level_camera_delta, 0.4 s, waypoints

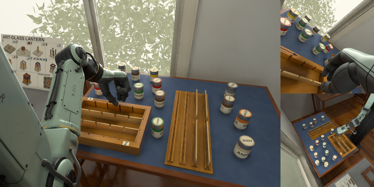R -100 457 552, 20 97 -11, 56 -2 83, 14, tips 20 40 149, 31 73 150, 8 73 150, -14 49 80. Base. Camera 622, -2 61 79, 100 3 0

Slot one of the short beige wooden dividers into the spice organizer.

R631514534513547513499t500500500i500500500m500500500r500500500 B500500500
